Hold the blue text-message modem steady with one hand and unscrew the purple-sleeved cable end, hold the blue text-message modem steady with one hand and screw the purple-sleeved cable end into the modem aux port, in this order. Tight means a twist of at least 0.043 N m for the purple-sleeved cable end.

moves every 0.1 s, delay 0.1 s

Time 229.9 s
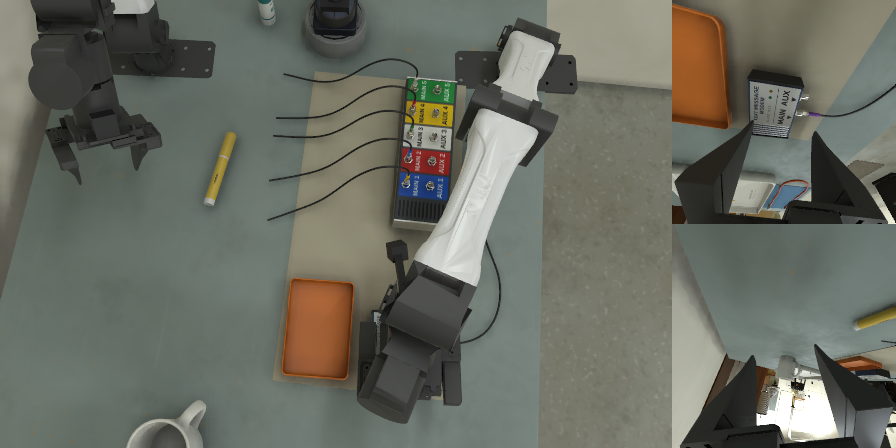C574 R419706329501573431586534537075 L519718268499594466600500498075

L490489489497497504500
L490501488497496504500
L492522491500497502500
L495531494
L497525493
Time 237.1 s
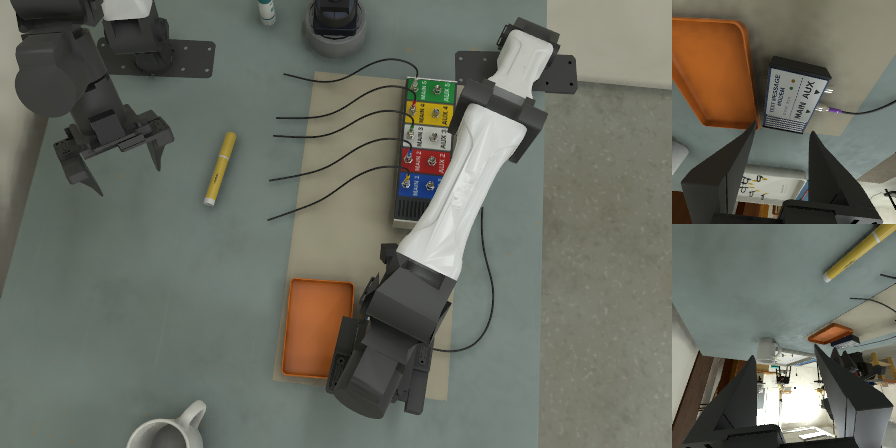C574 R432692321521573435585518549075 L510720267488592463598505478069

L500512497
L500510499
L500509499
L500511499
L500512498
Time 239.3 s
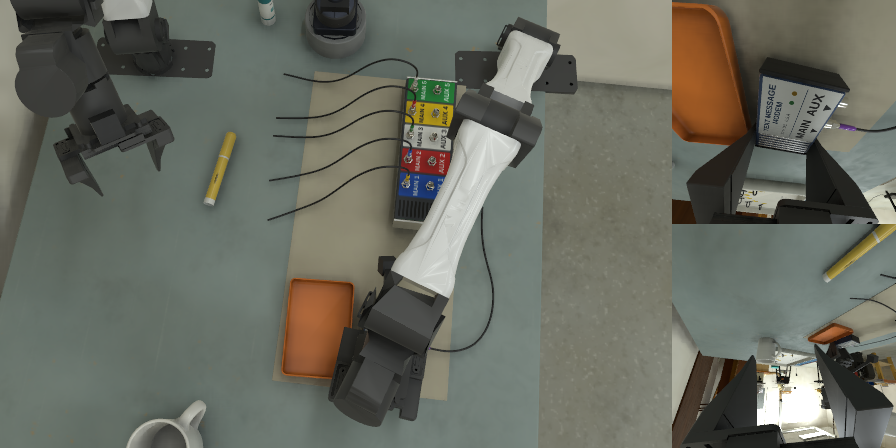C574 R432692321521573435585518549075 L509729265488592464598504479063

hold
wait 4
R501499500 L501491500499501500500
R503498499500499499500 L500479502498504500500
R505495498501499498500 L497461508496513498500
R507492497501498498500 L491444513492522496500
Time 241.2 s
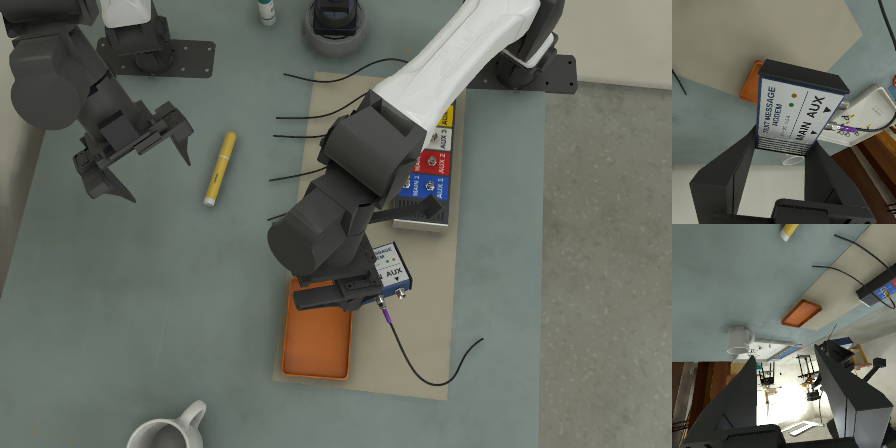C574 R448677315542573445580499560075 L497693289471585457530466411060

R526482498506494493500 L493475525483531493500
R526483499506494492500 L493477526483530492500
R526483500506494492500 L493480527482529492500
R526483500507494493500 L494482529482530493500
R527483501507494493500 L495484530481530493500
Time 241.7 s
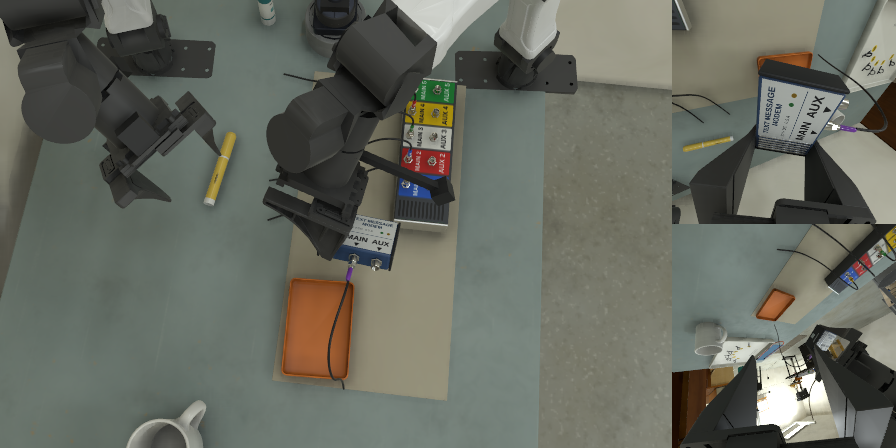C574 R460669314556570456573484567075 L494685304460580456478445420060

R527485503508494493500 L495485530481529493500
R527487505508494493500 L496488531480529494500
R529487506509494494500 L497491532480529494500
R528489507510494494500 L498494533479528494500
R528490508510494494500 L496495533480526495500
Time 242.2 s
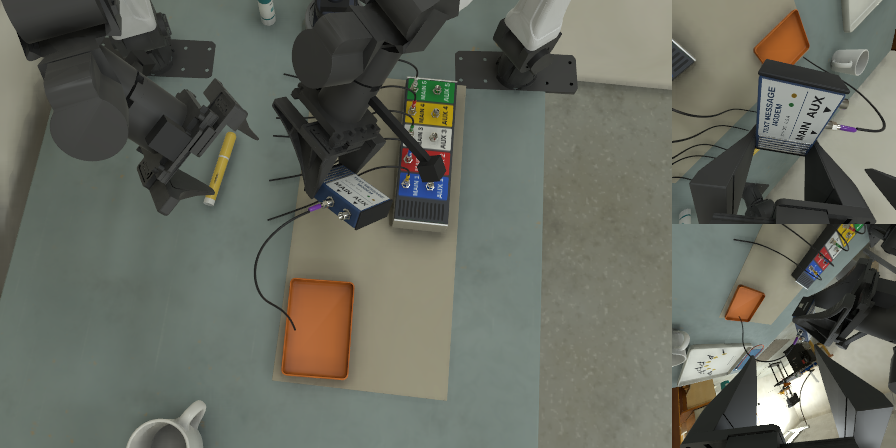C574 R474661314568568471563468571075 L492682321449575458437434459060

R527494510511494495500 L496497531482522497500
R527498513511494496500 L496499527485518498500
R523505516511495498500 L496498520489512500500
R517510519509497500500 L496496512492506502500
R509514519507498501500 L496493504495503504500
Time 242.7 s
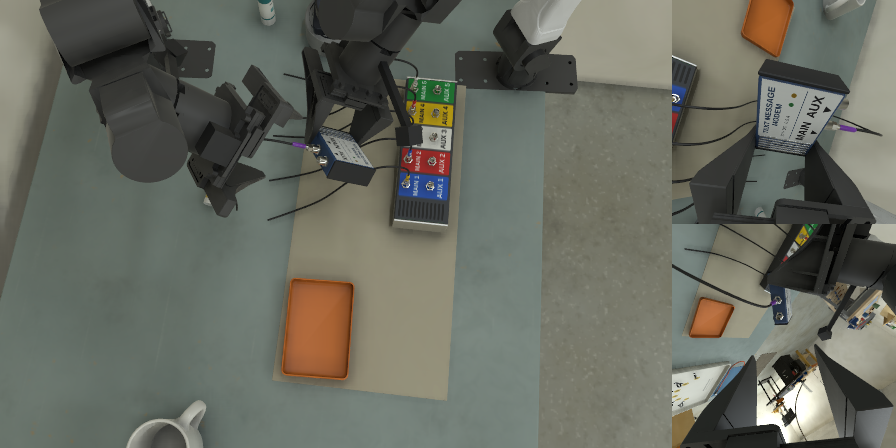C574 R487659319575565489553452570075 L491686336442572461422437500060

R502515516505499501500 L496491500
R498511511
R498504507
hold
R500499502
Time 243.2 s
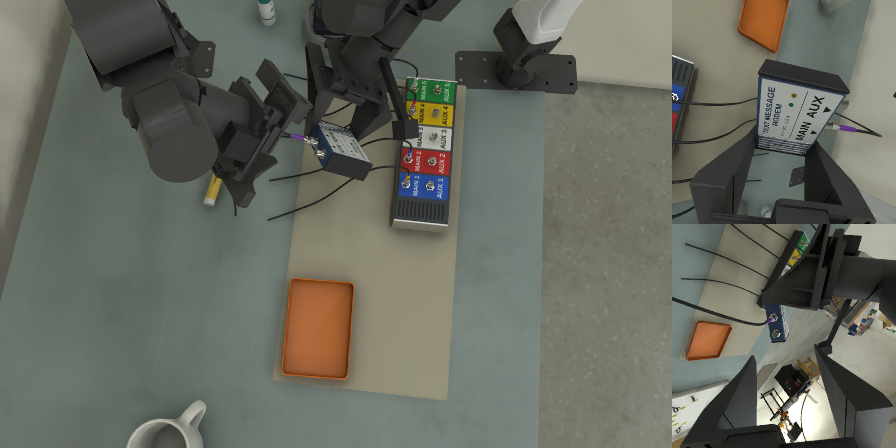C574 R488665326574567495553447567075 L491687338441571461422437503060

hold
hold
hold
hold
hold
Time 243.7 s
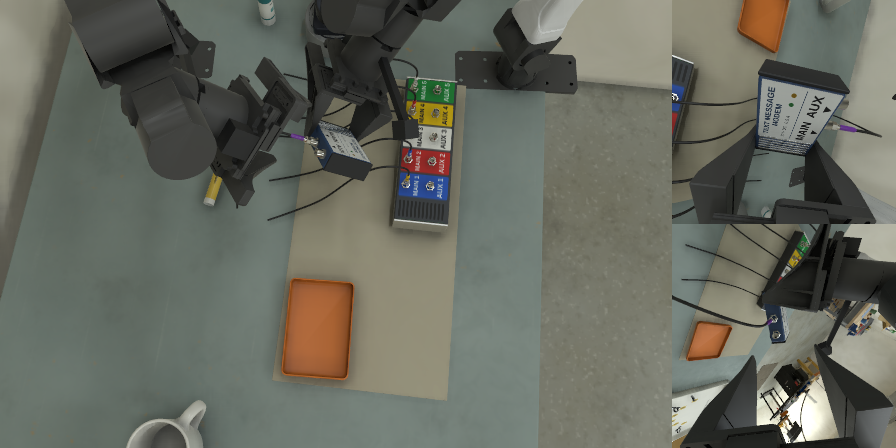C574 R488665326574567495553447567075 L491687338441571461422437503060

R501503501503502497496
R501509502508505495486
R500517503516511491500
R499522503524517489489
R501523506533524488500
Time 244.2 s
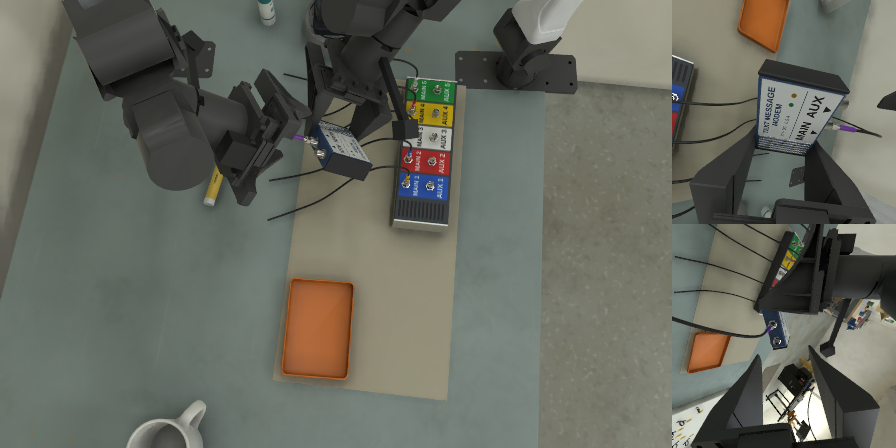C574 R488669326578563496553437557061 L491687338441571461422437503060

R504520509538528488490
R506514509541529491500
R506508505542528494490
R507504502543528495500
R506502501541526496497
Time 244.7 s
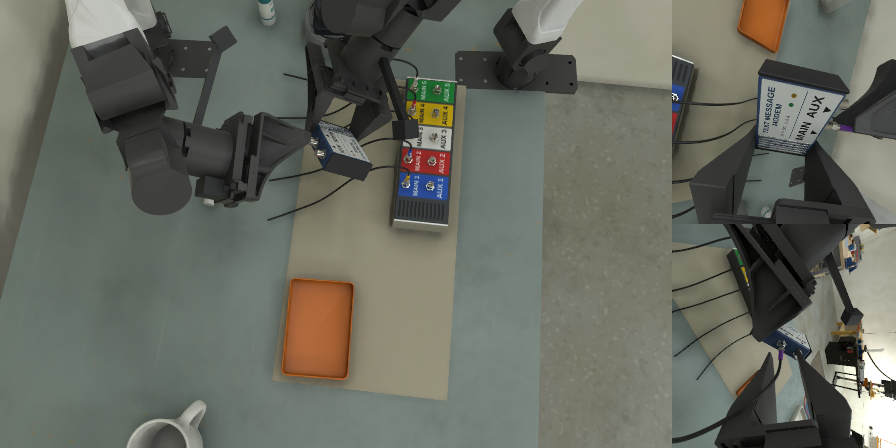C574 R490678329585552495550416481030 L491687338441571461422437503060

R505501500534520497500
R503501498523514498500
R501500499512508499500 L497489498497500504500
hold
hold
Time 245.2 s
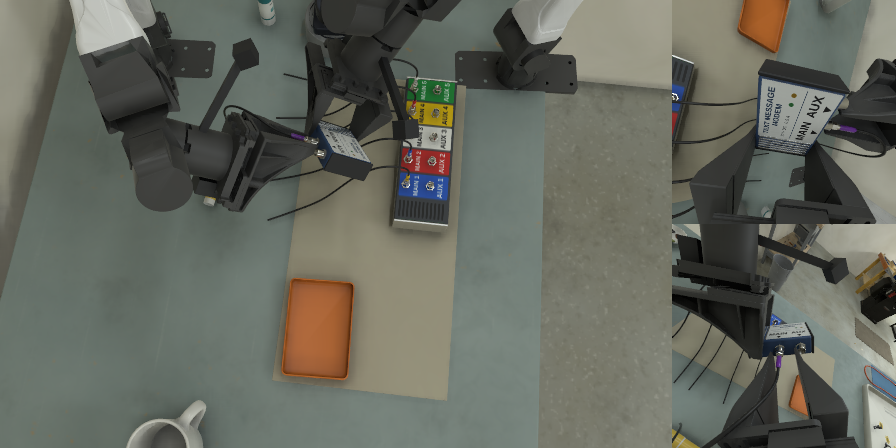C574 R493679329586551495533438429027 L491687338441571461422437503060

L496490497
hold
hold
hold
hold
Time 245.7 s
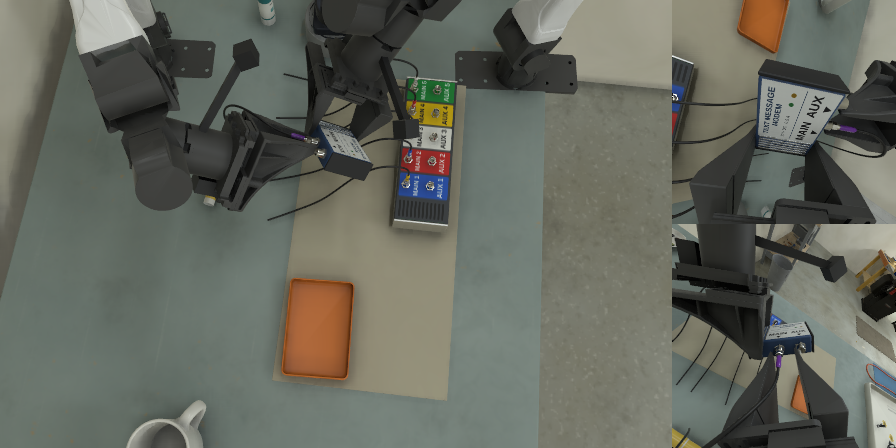C574 R493679329586552495533438428027 L491687338441570461422437503060

hold
hold
R498499504499500500495
R496498508
R497499508
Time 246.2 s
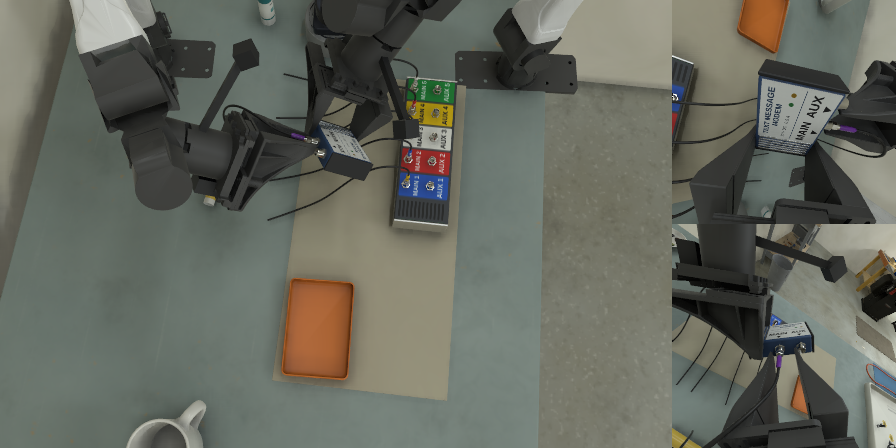C574 R492679329586552494533438429023 L491687338441570461422437503060

hold
R500500502
hold
hold
hold
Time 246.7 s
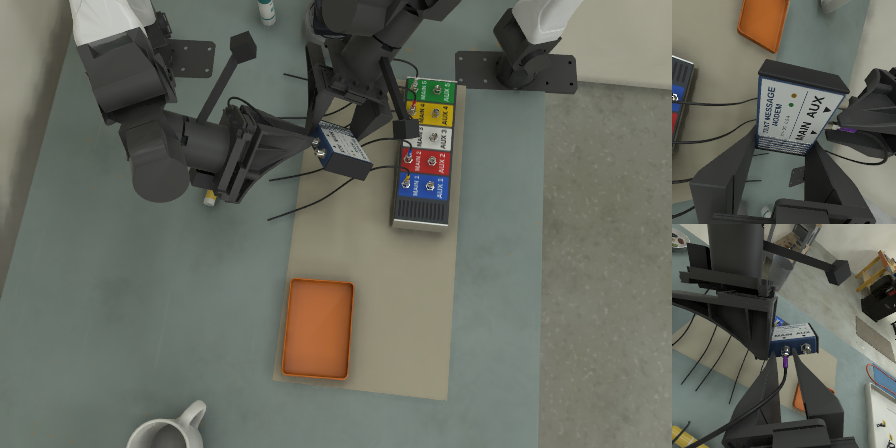C574 R492679331586551495533438429022 L491687338441570461422437503060

hold
hold
hold
hold
hold
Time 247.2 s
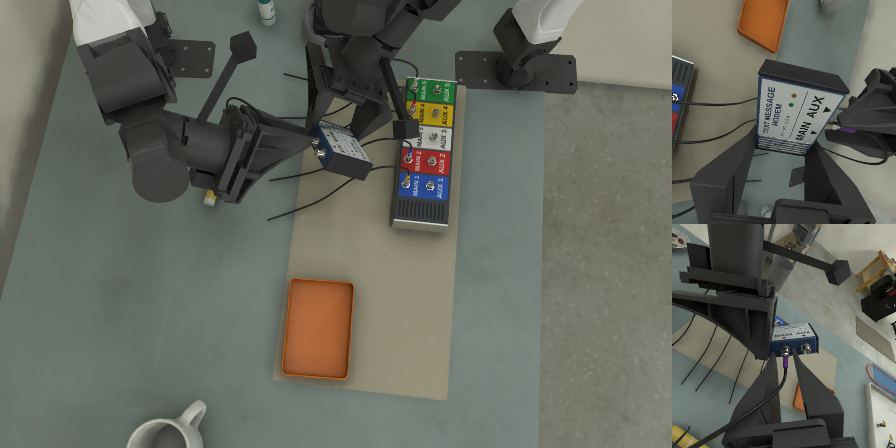C574 R492679331586551494533438429022 L491687338441570461422437503060

hold
hold
hold
hold
hold
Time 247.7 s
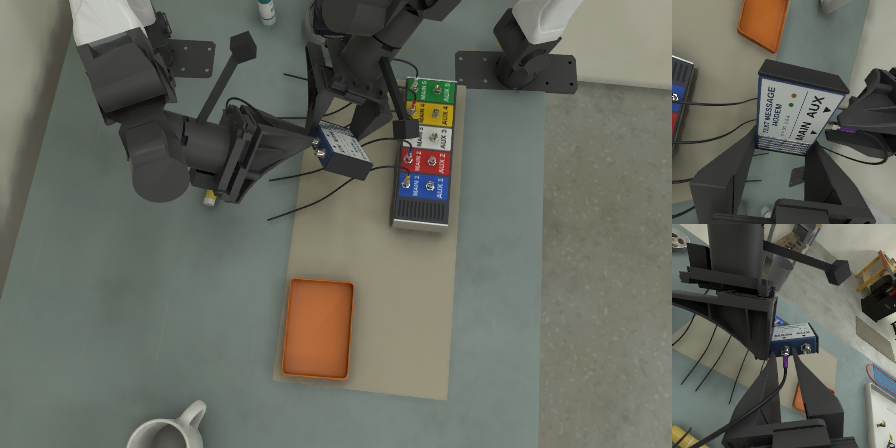C574 R492679331586551494533438429022 L491687338441570461422437503060

hold
hold
R499500501498499500484
R499500501492496500500
R500499502476485501500
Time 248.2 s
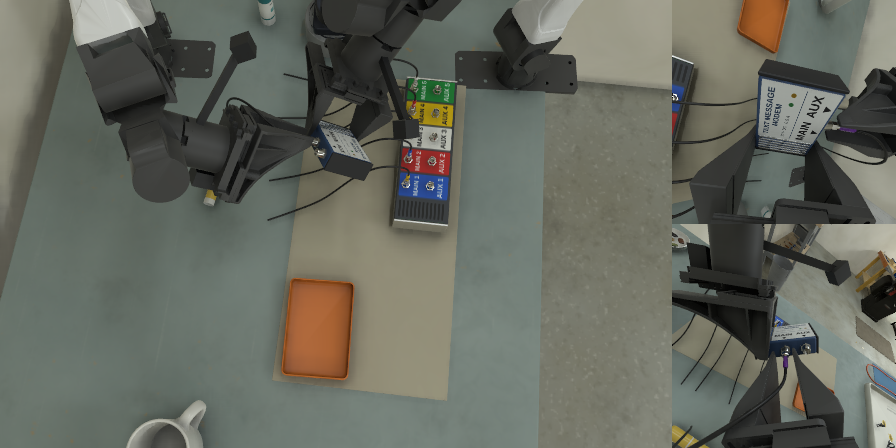C574 R492679331586551494533436430008 L491687338441571461422437504060

R499500502459475503500
R499500501448469504500
R499500501445467503497
R499500501446467503500
R499500501446467504500
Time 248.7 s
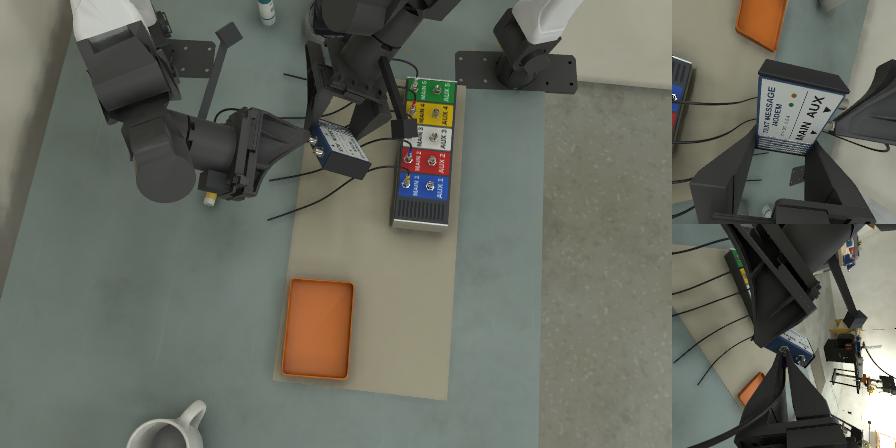C574 R491679331586551494551414500007 L491687338441570461422437504060

R499501501447468504500
R499501501447467504500
R499501501447467504500
R498501501447468504500
R498502501447468504500
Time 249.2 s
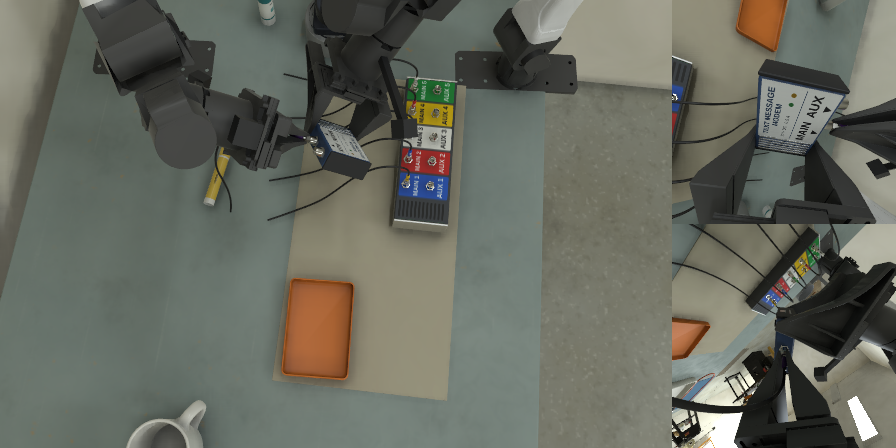C574 R492679331586551494528463589007 L491687338441571461422437504060

R498502502447468504500
R498503502447468504500
R498503501447468505500
R498504501448469505500
R498504501450470504508
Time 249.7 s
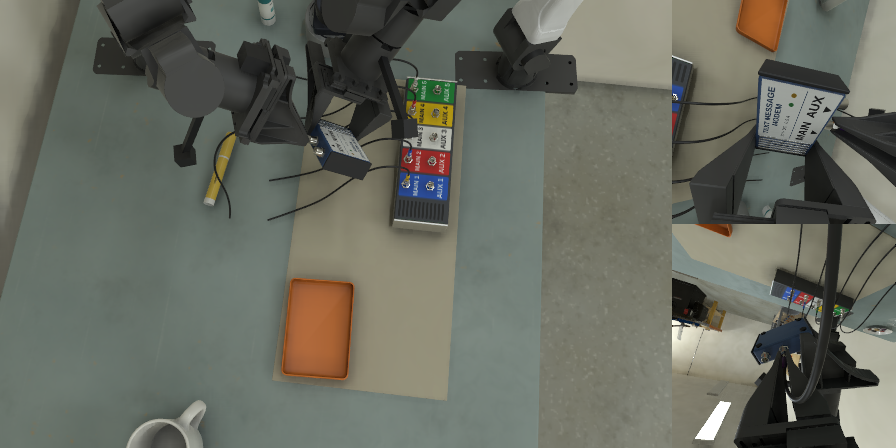C574 R492678330586550494475552581007 L491687338441571461422437504060

R498505502466480503500
R499505503487491502513
R497502501516509500500
R497502502540523498500
R498500501552531497500
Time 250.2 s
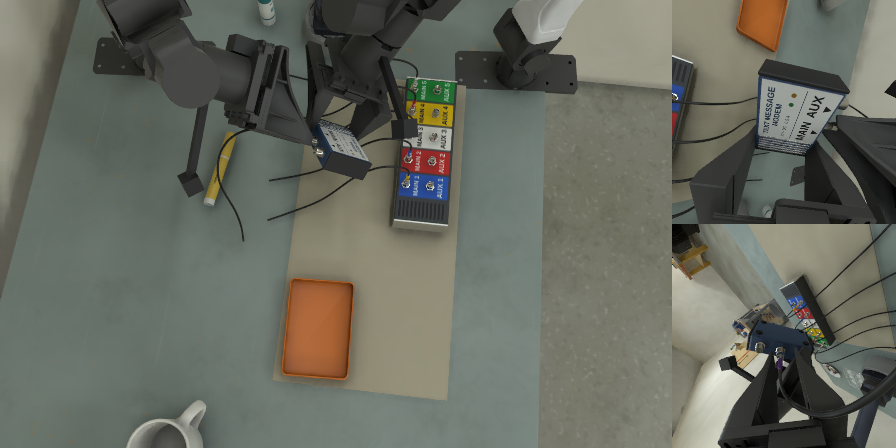C574 R491679331586551495457578546027 L491687338441571461422437504060

R499499501555533497500
R499499501556533497500
R500499502556533497500
R500499501555533497500
R500499501556533496500
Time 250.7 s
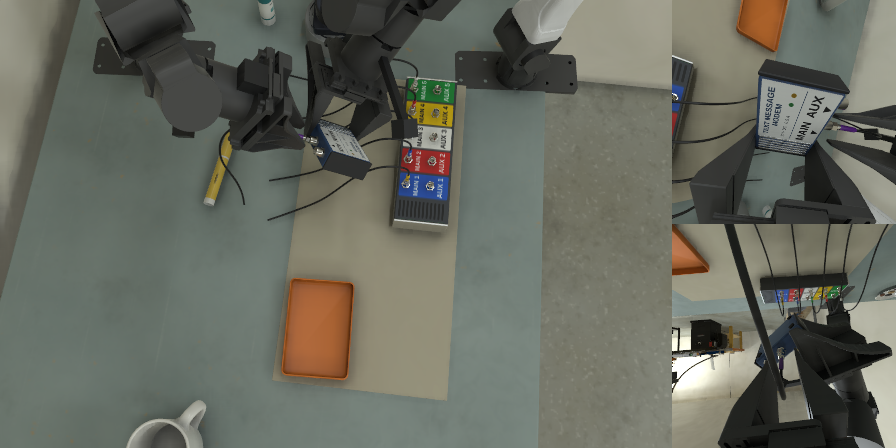C574 R490679331586551494504504600027 L491687338441571461422437504060

R500499501556533496500
R501499501556533497500
R502499500556533497500
R502498499556534496500
R502499499556534496500
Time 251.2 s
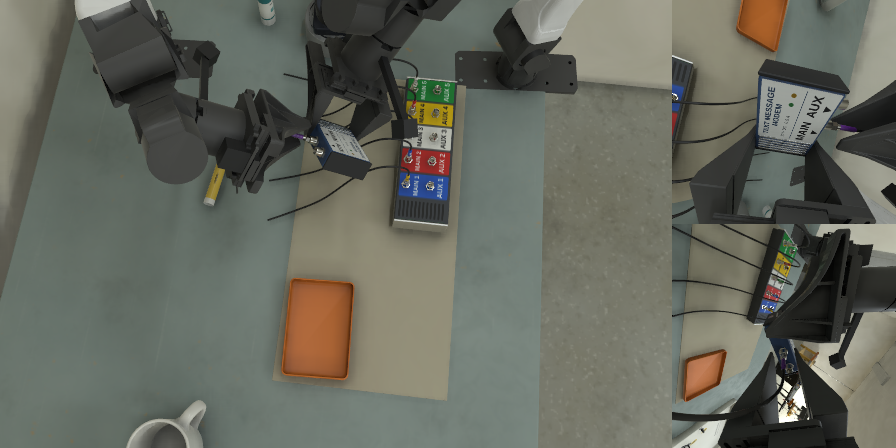C574 R491679332586551495548425545027 L491687338441571461422437504060

R502501499555533497495
R502501499556533497500
R501500499552531496500
R500498500533520497500
R499498500513508498500
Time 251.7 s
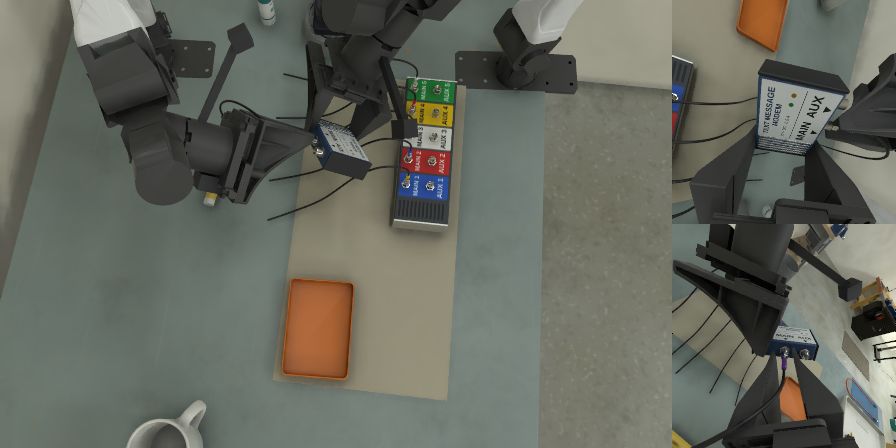C574 R492679331585552494538430439022 L491687338441571461422437504060

R500498500502502499500
hold
hold
hold
hold
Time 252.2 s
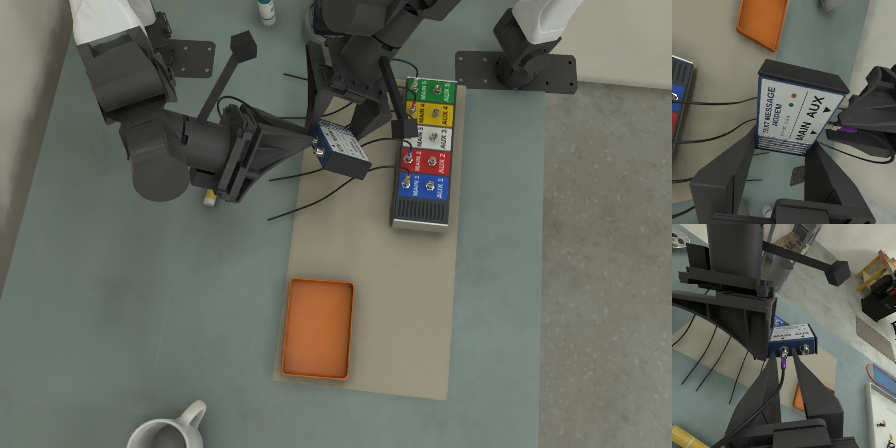C574 R492679331585552494533438429022 L491687338441571461422437504060

hold
hold
R499498500
hold
R498499501499499500485
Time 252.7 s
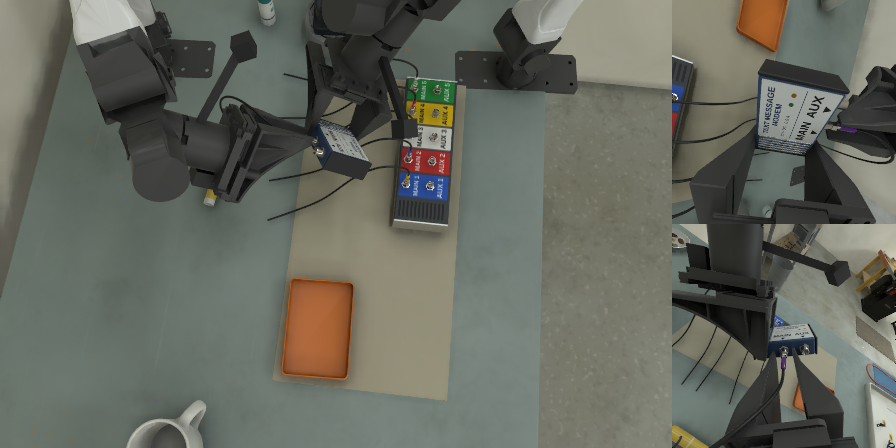C574 R492679331585552494533438429022 L491687338441571461422437504060

R498499501498498500500
R499498501493496500500
R500498501476486501497
R499499500459475502500
R499499500449469503500
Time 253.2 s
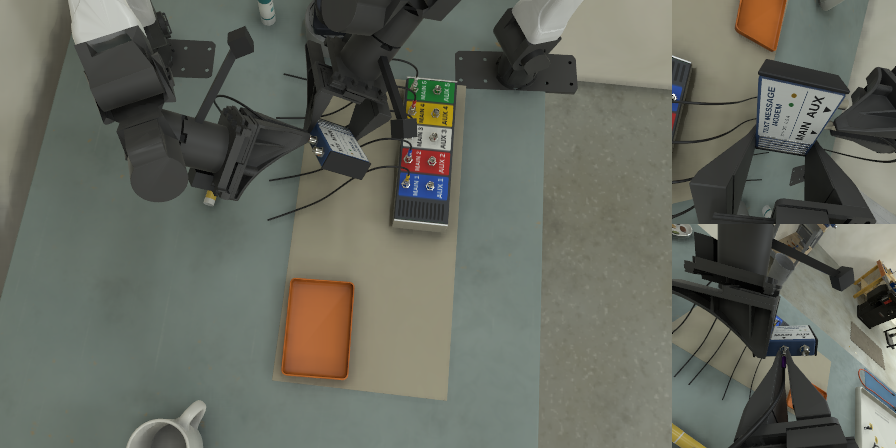C574 R491679332586551494539429441007 L491687338440570461423437504060

R499499500447468503500
R499499500446467503500
R499500500447467503500
R498500500446467503500
R498501500446468504500
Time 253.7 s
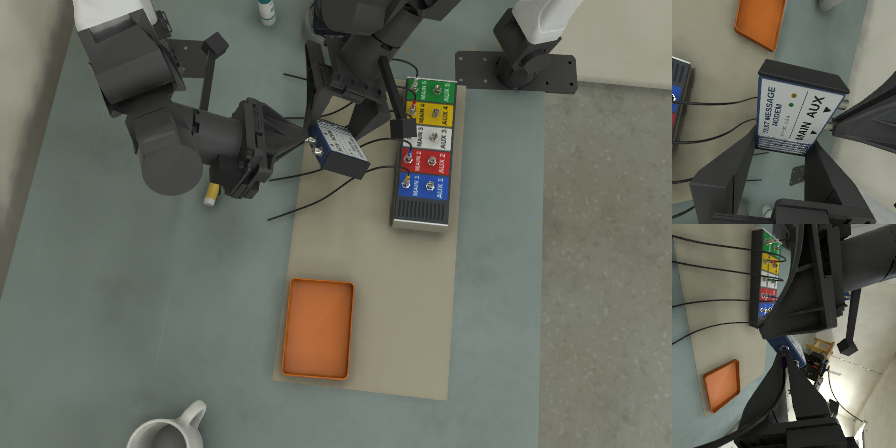C574 R491679331586551495546428552007 L491687338440570461423437505060

R498501500446468504500
R497501500446468504500
R497502500446468504500
R497503500446468504500
R497503500447469505500
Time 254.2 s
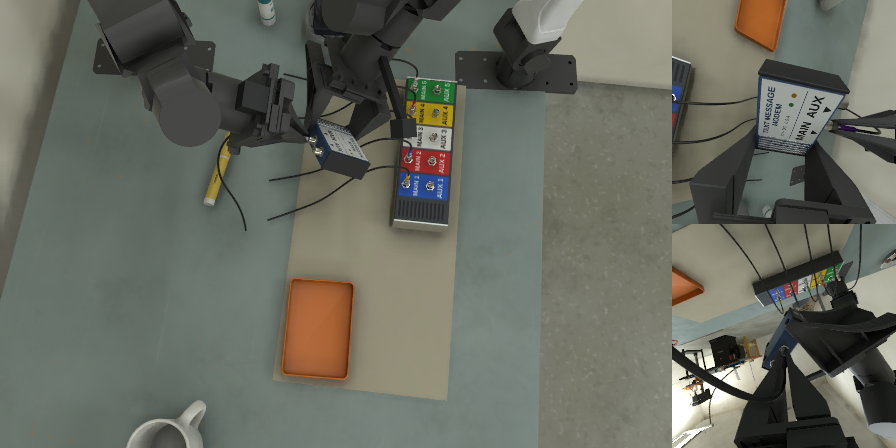C574 R491678331586550494507500600007 L491687338440570461422437505060

R498503500448469505500
R498503500447469505500
R498504500450470504508
R498504500465480503500
R499504500486492502512
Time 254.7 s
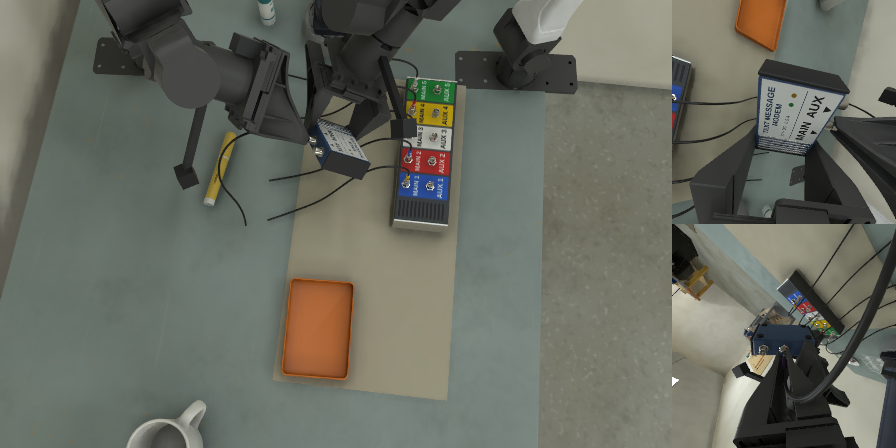C574 R491677330586550494459576551015 L491687338441570461422437504060

R498501500515509500500
R497501501539523498500
R497500500552531497500
R498499501555533497500
R499499501556533497500
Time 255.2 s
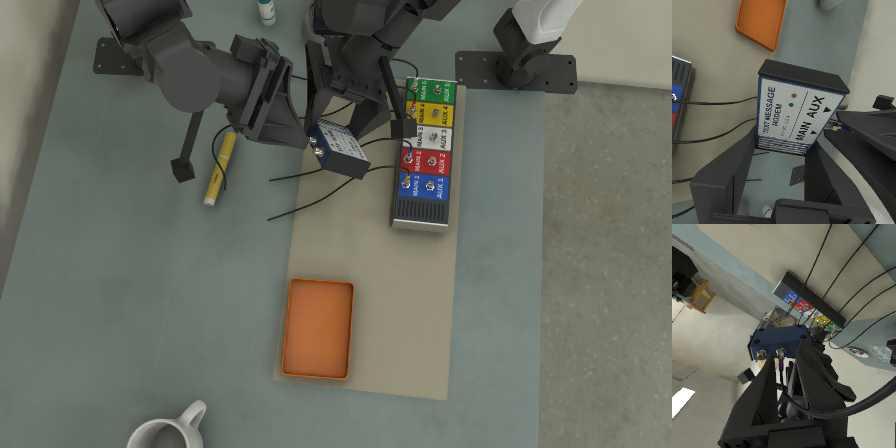C574 R490679330586551494471556578027 L491687338441570461422437504060

R499499502556534496500
R500500502556534496500
R500499502556533497500
R501499501556533497500
R501499501555533496500
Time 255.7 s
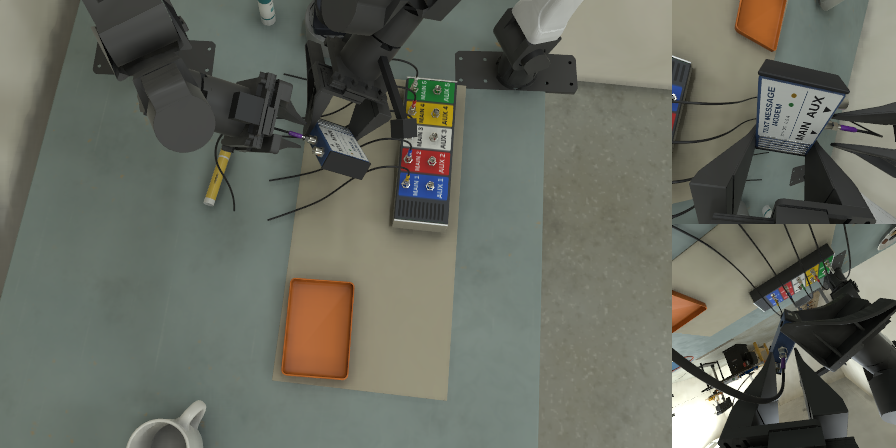C574 R490679331586551494526466590027 L491687338441570461422437504060

R501499501556533496500
R502499500556533496500
R502501500556533497500
R502502500556533497495
R502502499555533496500
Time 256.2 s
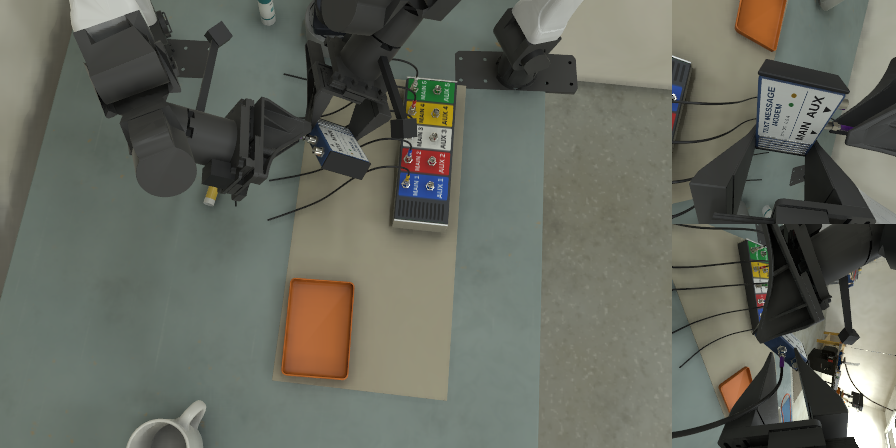C574 R491678332586551494551414501027 L491687338441570461422437504060

R502500499552531496500
R500498500534521497500
hold
R500498500502502499500
hold
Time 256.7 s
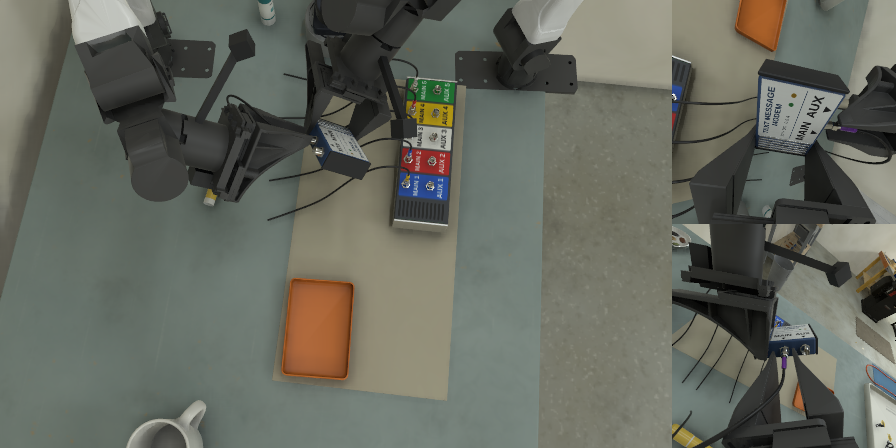C574 R491678331585552494533438429022 L491687338441570461422437504060

hold
hold
hold
hold
hold
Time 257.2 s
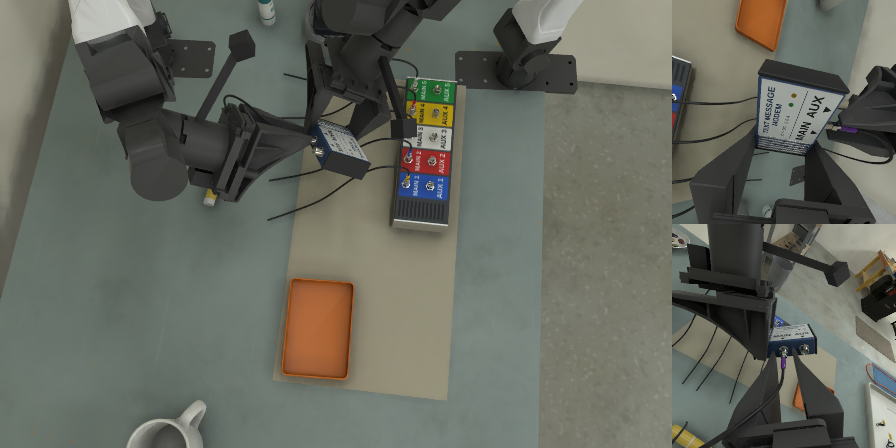C574 R491678331586552494533438429022 L491687338441570461422437504060

hold
hold
hold
hold
hold
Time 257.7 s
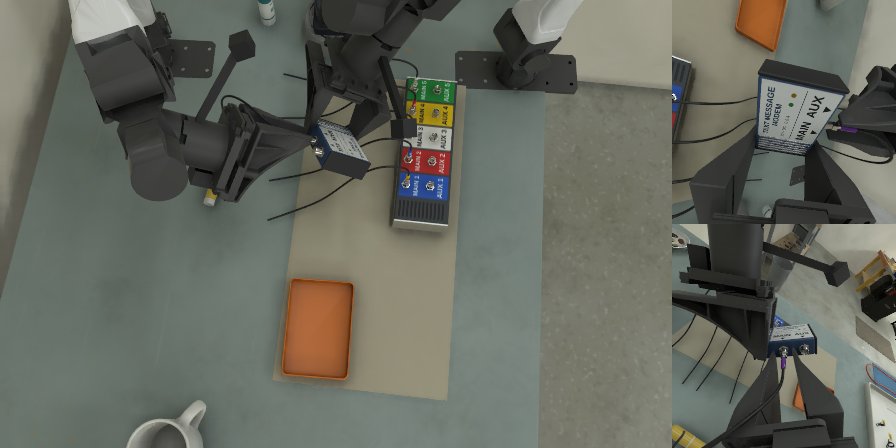C574 R491678331586552494533438429022 L491687338441570461422437504060

hold
hold
R500499501498498500485
R500499501493495500500
R499499499476486501500
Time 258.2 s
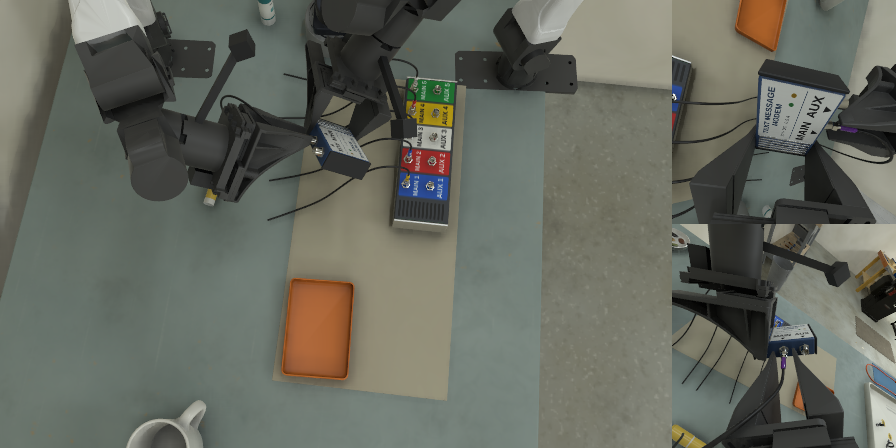C574 R491678332585552495533437430018 L491687338441570461422437504060

R499499499458476502497
R499500499448469503500
R499500499446468503500
R499500499446468503500
R499500499446467503500
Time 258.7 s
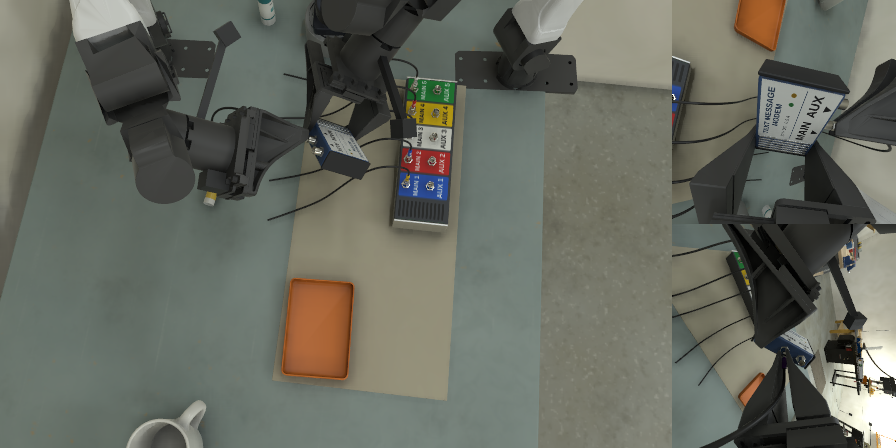C574 R491679332586551494551414499007 L491687338440570461423437505060

R499500499446468504500
R498500500446468504500
R498500500445468504500
R498500500446468504500
R498501500446468504500
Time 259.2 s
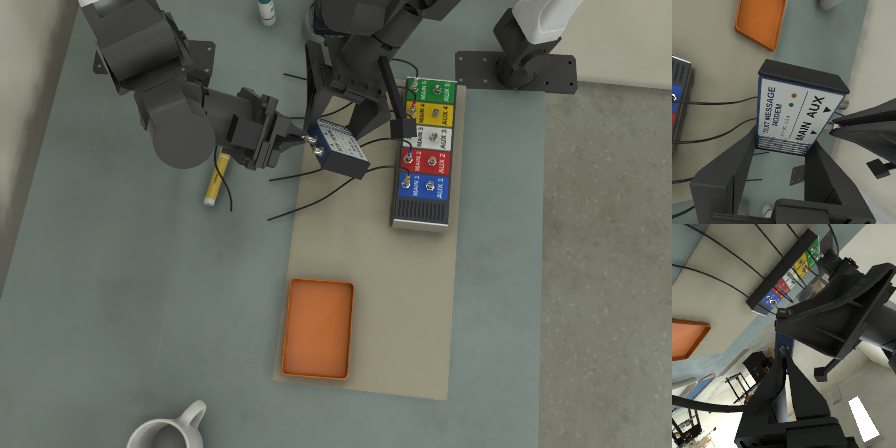C574 R491679331586551494528463588007 L491687338441570461422437505060

R498501500446467504500
R498502500446467504500
R498502500447468504500
R499503500447468504500
R499503500450470504508
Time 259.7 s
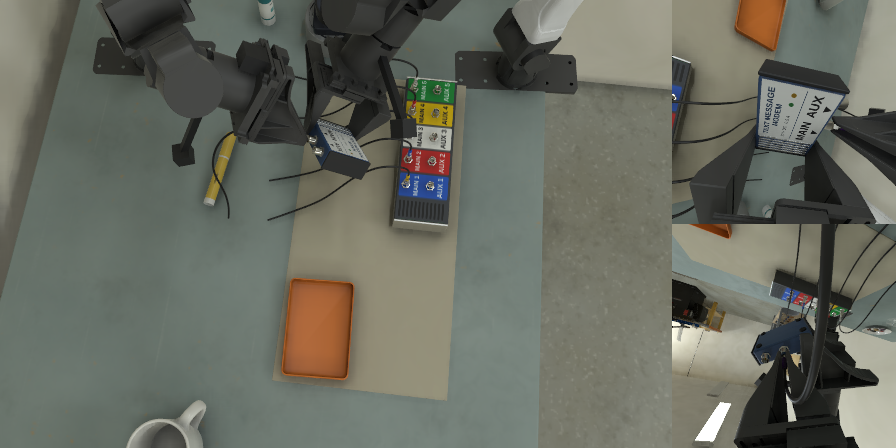C574 R491678330586551494470559575007 L491687338441570461422437505060

R499503500465479503500
R499504501486491502518
R499502501515509500500
R498500501539524498500
R497499500552532497500
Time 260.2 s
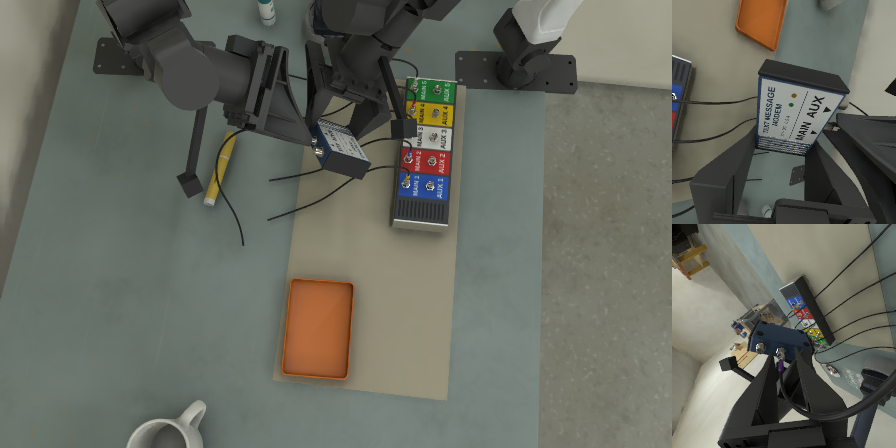C574 R491679331586552495456577546027 L491687338441571461422437504060

R498499502555533496500
R498500502556533496500
R499499502556533497500
R499499502556533497500
R500499502556533497500
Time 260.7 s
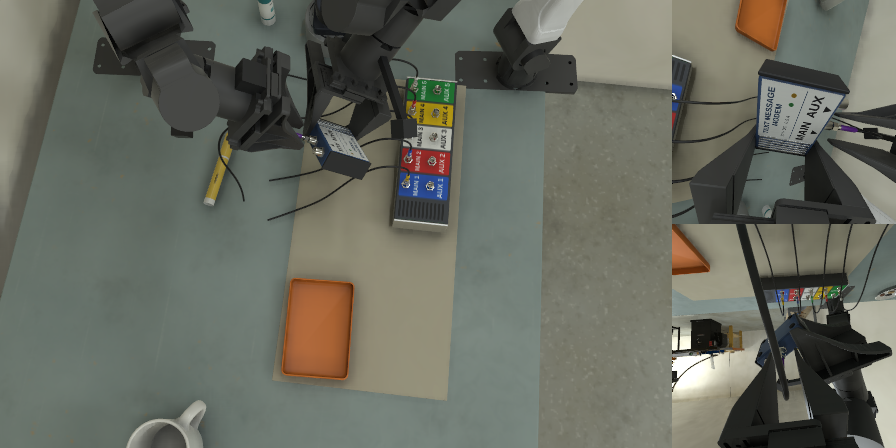C574 R490679331586551494504504600027 L491687338441571461422437504060

R500499501556534496500
R501499501556534496500
R501498500556533496500
R502500500556533496500
R502502499556533497500
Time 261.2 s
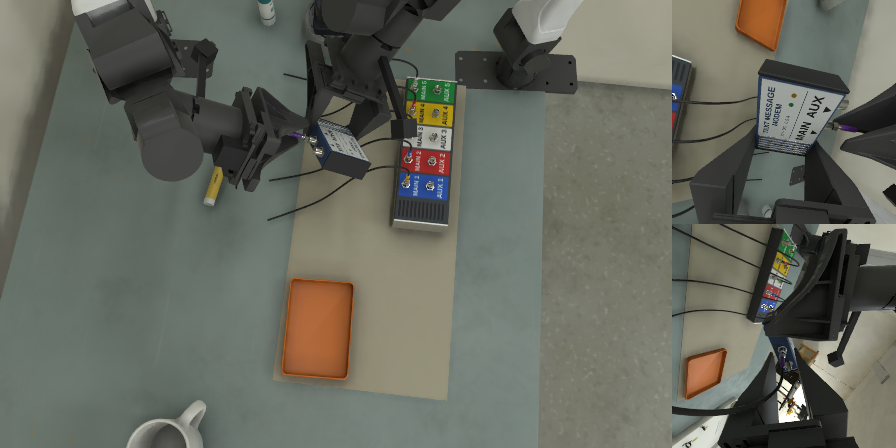C574 R490678332586551494548424545027 L491687338441571461422437504060

R502502500556533497495
R502501499555533496500
R501501499552531496481
R500499499532519497500
R499499499507504499500
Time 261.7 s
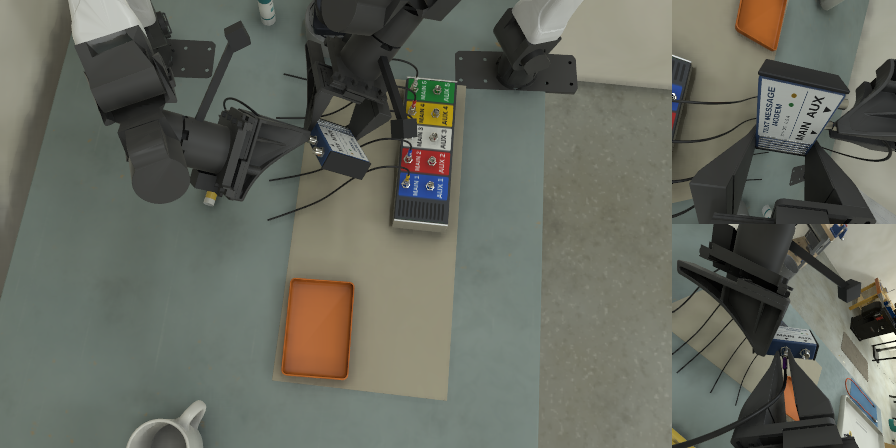C574 R491678332586551495538430440007 L491687338441571462422437504060

R499500499478488501500
R499500500459476502497
R499500499449470503504
R498500498446468504500
R498500498445468504500
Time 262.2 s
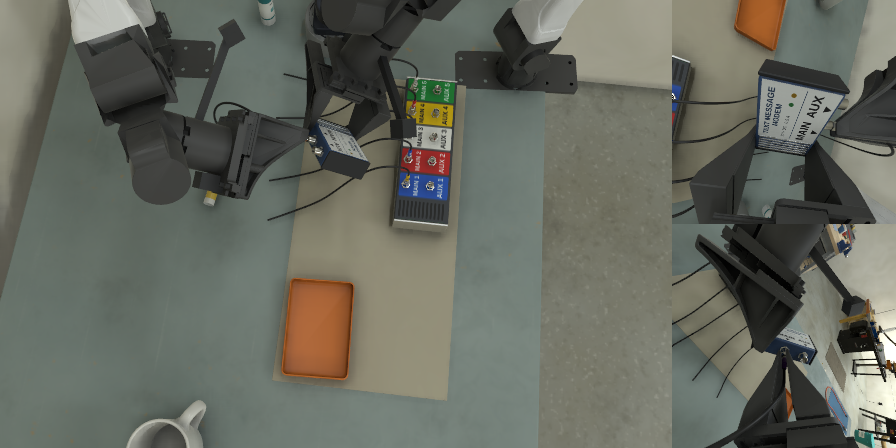C574 R491679332586551495549416477007 L491687338440570461423437504060

R498500498446468503500
R498500498446468503500
R498500498445468504500
R498500498445468504500
R498501498445468504500
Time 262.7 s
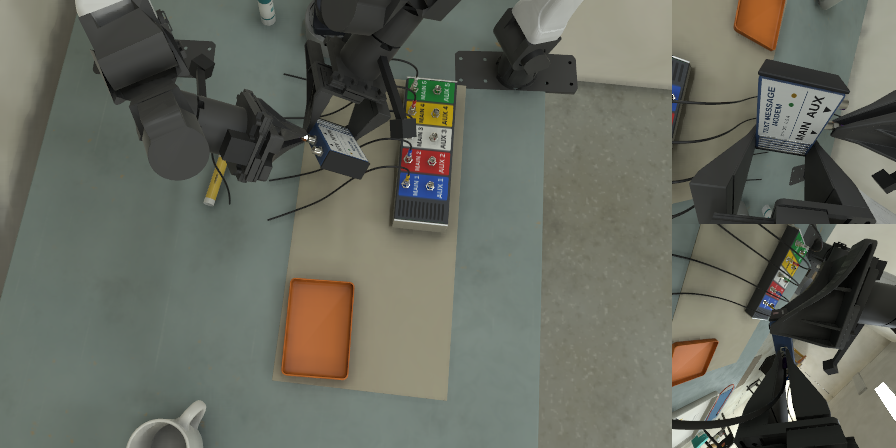C574 R491679331586551495536446576007 L491687338440570461423437505060

R499501499446469504500
R498501499446468504500
R498501499446468504500
R499502500447468504500
R499502500446468504500
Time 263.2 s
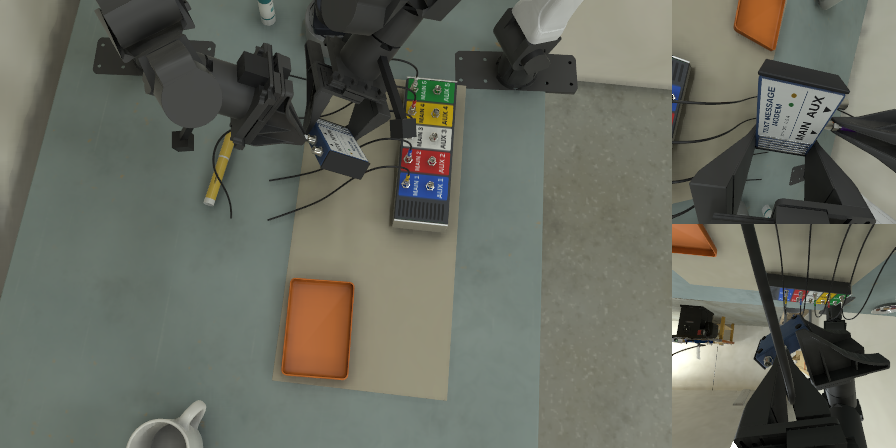C574 R491678330586551495485535592007 L491687338440570461423437505060

R499503500450470504510
R499503500465480503508
R499503501486492502510
R498501500515509499500
R498501502539523498500
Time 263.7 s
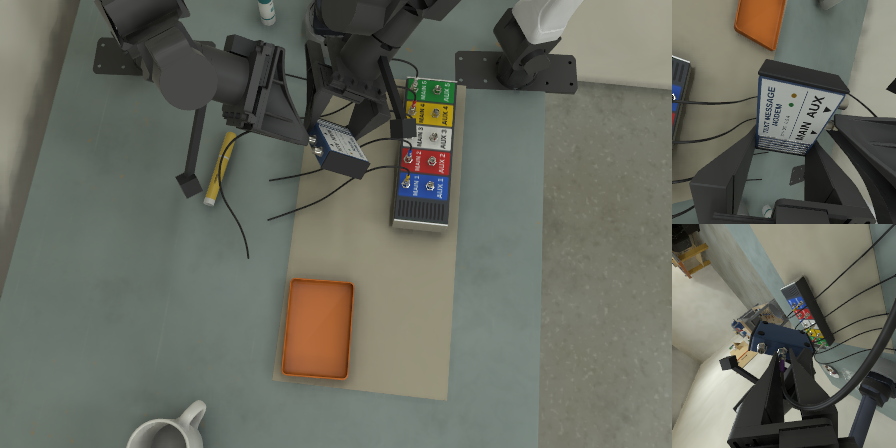C574 R491678330586551494455580540027 L491687338440570461423437505060

R498499502552531497500
R498499501555533497500
R499500501555533497500
R499500501556533497500
R499499502556533496500
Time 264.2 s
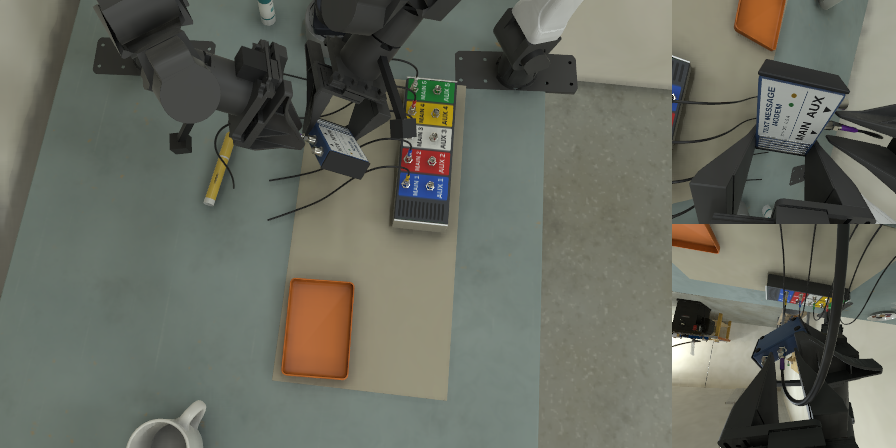C574 R490679331586551494493523597027 L491687338440570461423437505060

R500498502555533496500
R501499502555533497500
R501499501556533497500
R501499500556533497500
R501499500556533496500
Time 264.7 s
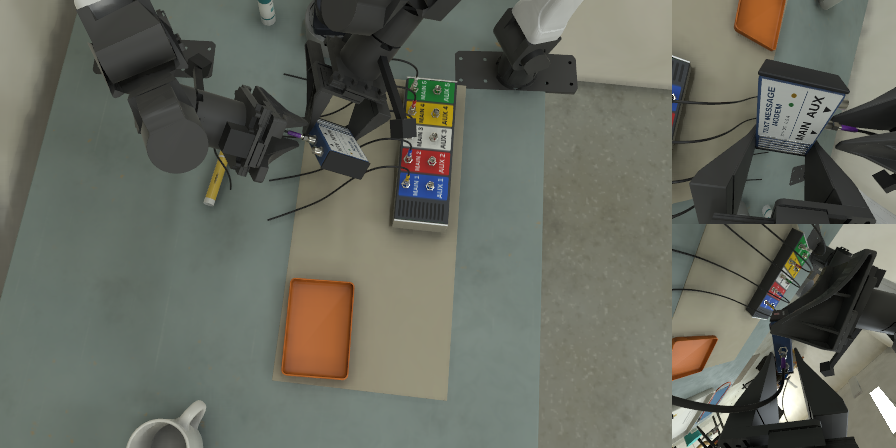C574 R490678332586551494543436563027 L491687338440570461423437505060

R501501501557533496500
R502502500557533497495
R502501499556533497500
R501501499552531497500
R499500500534521497500
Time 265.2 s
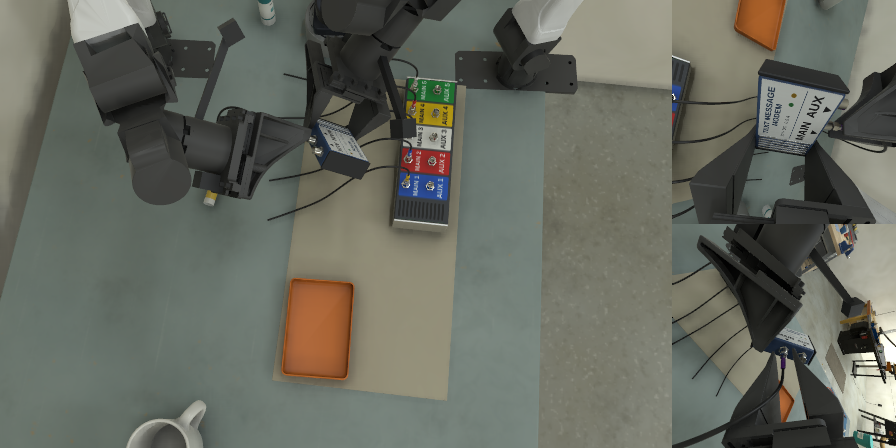C574 R491678332585552495545421458022 L491687338440570461423437505060

hold
R500497500502502499500
R500498500
hold
hold
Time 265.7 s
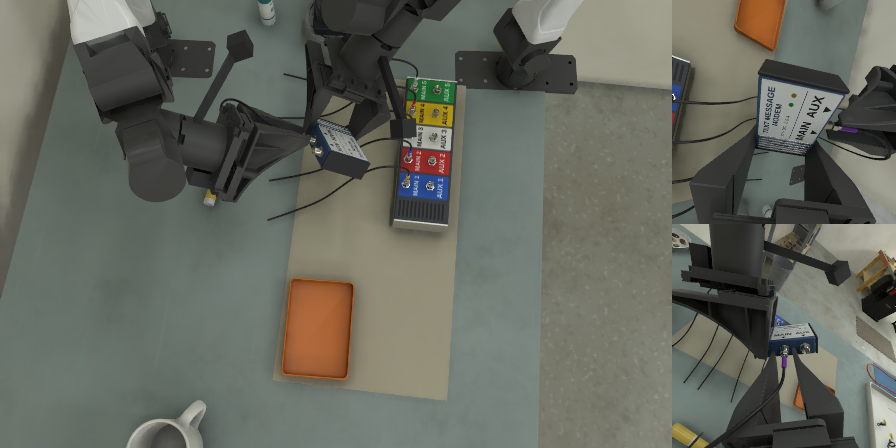C574 R491679331585552494533438428022 L491687338440570461423437505060

hold
hold
hold
hold
hold
